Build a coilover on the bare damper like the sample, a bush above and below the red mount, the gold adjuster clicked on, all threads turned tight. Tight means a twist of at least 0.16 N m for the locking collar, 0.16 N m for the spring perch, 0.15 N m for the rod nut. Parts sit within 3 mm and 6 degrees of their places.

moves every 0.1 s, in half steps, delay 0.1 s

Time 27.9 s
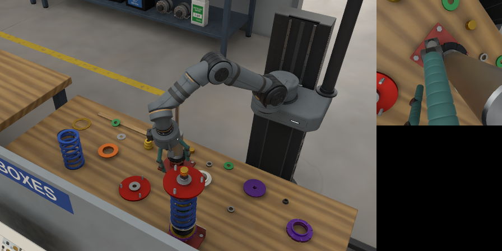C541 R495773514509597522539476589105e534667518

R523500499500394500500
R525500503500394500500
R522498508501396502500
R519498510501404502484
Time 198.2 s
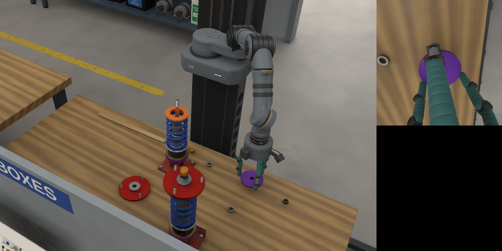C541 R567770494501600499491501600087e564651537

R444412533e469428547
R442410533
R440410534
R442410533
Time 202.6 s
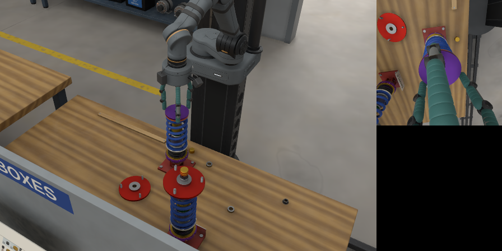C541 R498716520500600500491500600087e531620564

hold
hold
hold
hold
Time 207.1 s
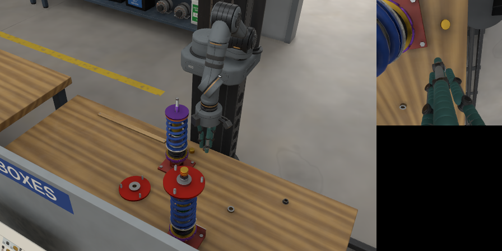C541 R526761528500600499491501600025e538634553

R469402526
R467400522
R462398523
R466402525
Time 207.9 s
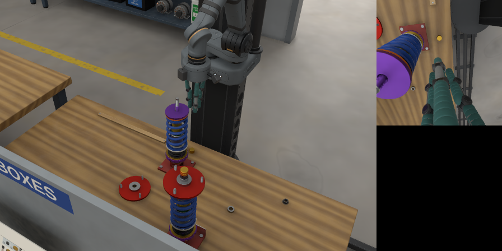C541 R512718538500600499491501600025e544614579

R460406505
R453412490
R445420475
R443444454
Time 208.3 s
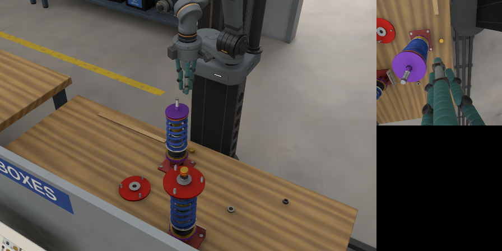C541 R503699537500600500491500600025e542613580

R444466440
R454480442
R466486456
R481492477497498500500
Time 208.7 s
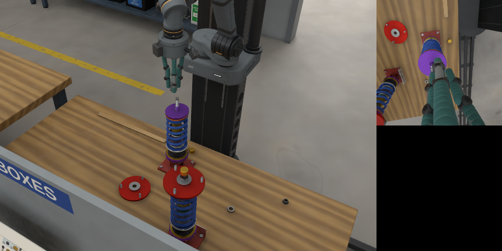C541 R493693526500600501491499600025e531615570

hold
hold
hold
R515506487
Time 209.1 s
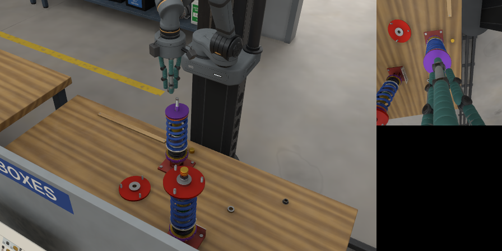C541 R492693525501600500490500600025e531616569

R528512477e517508489
R529514479
R523514486
R509516492
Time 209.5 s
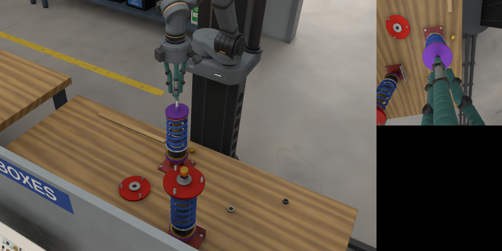C541 R498696521500600500490500600025e533617567

R500520497
R500526500
R500532500
R502534499
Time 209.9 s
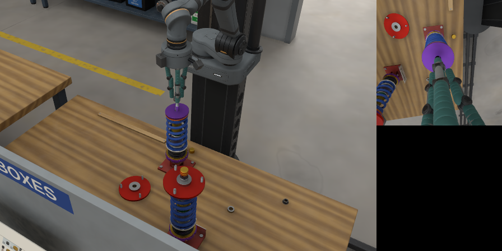C541 R498701520501600500490500600025e533618566

R500534500
R498536501
R500538500
R500532500
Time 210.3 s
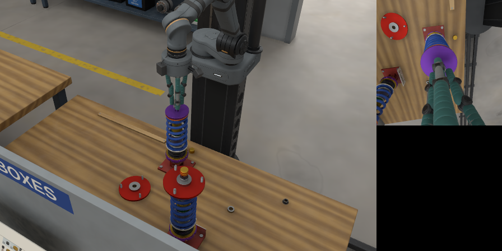C541 R498709520501600500490500600025e532619565

R500524500
R500514500
hold
hold
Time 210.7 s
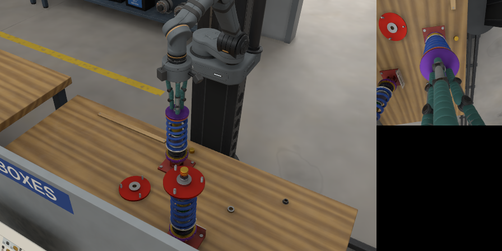C541 R498712520501600500490500600025e532620564

R500502500500500500515
hold
hold
hold
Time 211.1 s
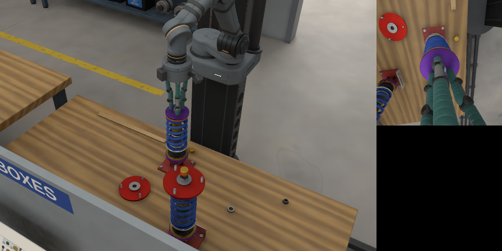C541 R498713520501600500490500600038e532620564

R500500500
hold
R500496500
R500476500
R500452500
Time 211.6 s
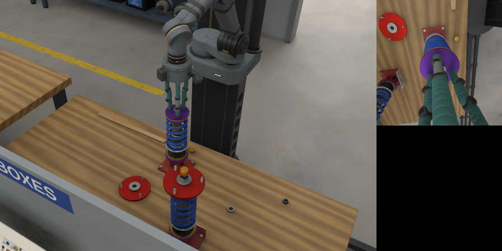C541 R498712520501600500491500600040e532619565

R500430500
R497422500
R491438495
R479464487
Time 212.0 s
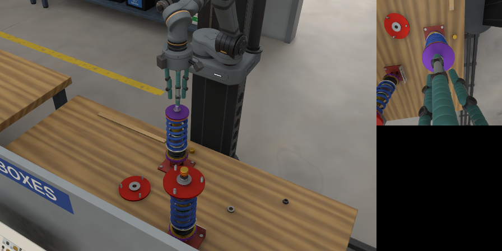C541 R497697520500600499490501600040e533617567

R457484471
R440500456
R433526451
R436550452500500500517
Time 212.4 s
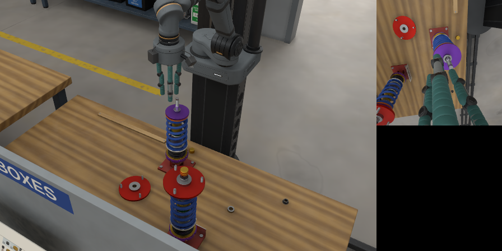C541 R487695513500600500491500600040e522621558

R444572458
R452586462
R458594468e466548463
R462598469e469552466
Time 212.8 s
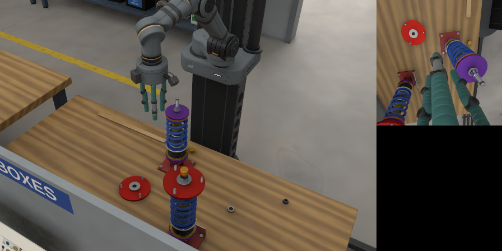C541 R476710505501600501490499600056e512630548

R467600473e470554467
R467600473
R468602474
R468602474
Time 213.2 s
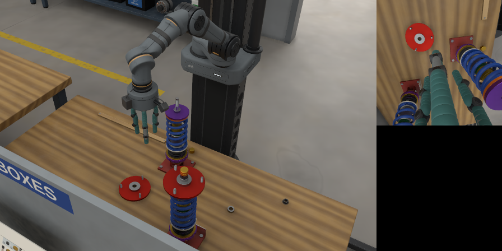C541 R469732499501600501490499600057e504642540

R470602476
R468602474
R468602474
R470598476
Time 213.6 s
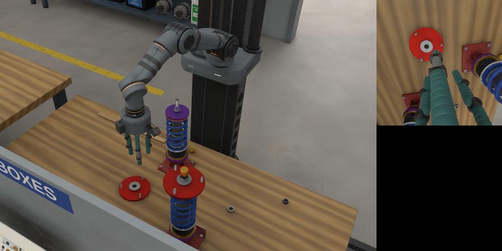C541 R462753494501600501490499600057e496657533

R476582481
R483560486
R490532491
R496510495
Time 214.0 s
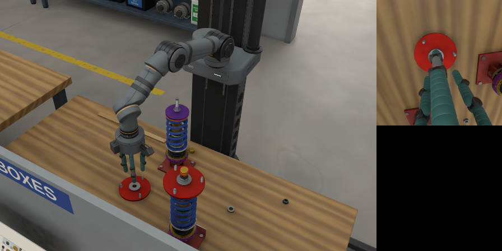C541 R458769490501600501490499600057e491668529

hold
hold
R500520500
R500538500
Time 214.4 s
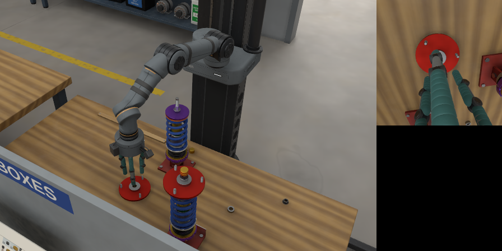C541 R458770490500600500490500600057e491668529

R500550500
R499550498
R500546500e497536497
R500536500498502501480e502534499
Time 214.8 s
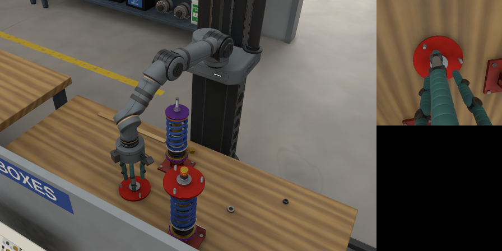C541 R458780490501600500490500600057e490676528

R500522500
R500508500
hold
hold
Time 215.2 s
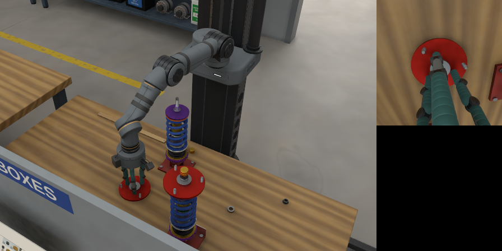C541 R458784490500600500491500600044e490679528

hold
R500476500500498500500
R503450503500496500493
R507422512500488500504
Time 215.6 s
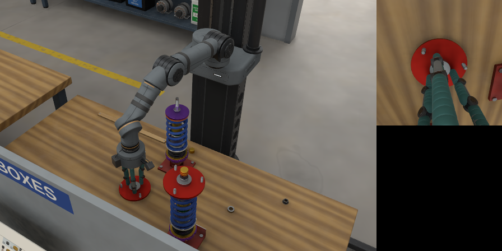C541 R458781490500600500490500600043e491675529

R515404521500480500500
R518392524500476500500
R520392527502474499500
R520392527503474500500
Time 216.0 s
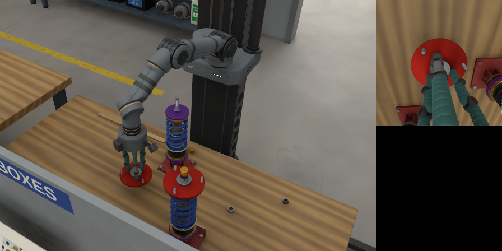C541 R461761494500600499476501597043e496656535

R520394527503474500500
R522392526502474499500
R520394527503474497500
R519394526502474499500
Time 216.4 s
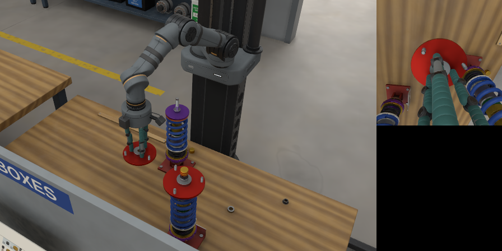C541 R465739500500600499457501590043e503640542

R520394527502472499500
R521392529502472499500
R523394528502470499500
R526396528502468499500e530462533
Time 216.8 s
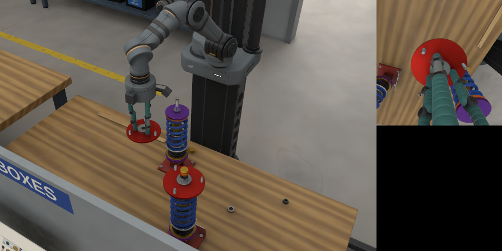C541 R469716506500600499440501580043e509628550

R528400531502466499500
R533414530500466500500
R534432529501466502500
R536450527503472500500
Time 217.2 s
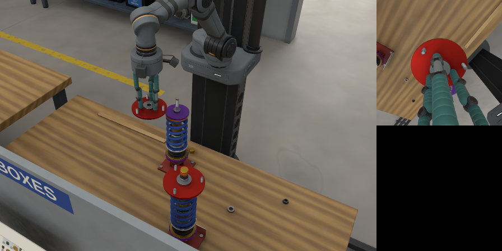C541 R476697512500600499422501562043e516620558

R535464523502482499500
R521480516
hold
hold
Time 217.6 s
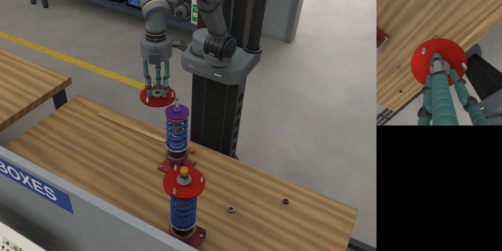C541 R481690516500600500415500553043e520618561

hold
R522500505
R543504511
R562506516
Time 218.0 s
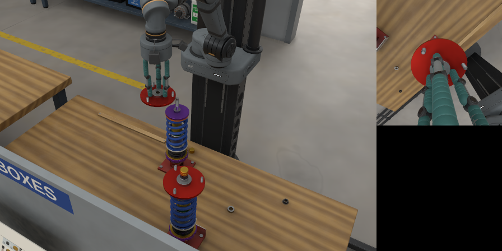C541 R484691516501600500415501553043e523617563

R567508517
R554510515
R535510510
R517510504
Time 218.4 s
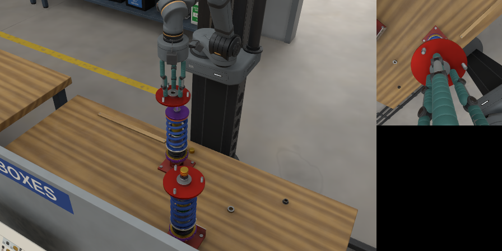C541 R496694520500600500415500553043e531615568

R507514502
R503522500
R500528500
R498532501
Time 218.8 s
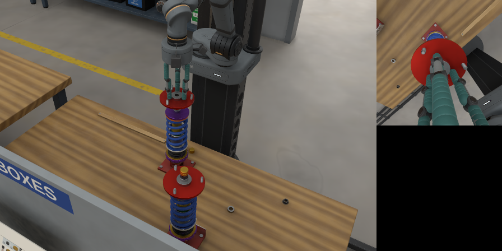C541 R498698520500600500415500553043e532616567

R500532500
R500528500
R500522500
R497522500
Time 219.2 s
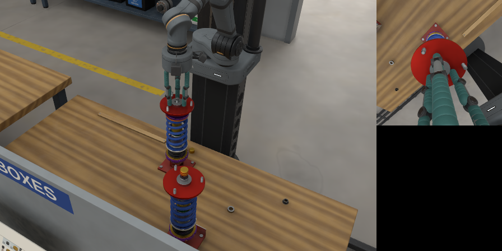C541 R498705520500600500415500553043e531616566

R499518498
R499510498
hold
hold
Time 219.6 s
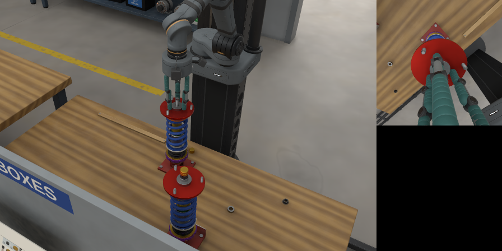C541 R498708520500600500415500553043e531617565

R499504498500500500515
hold
hold
hold
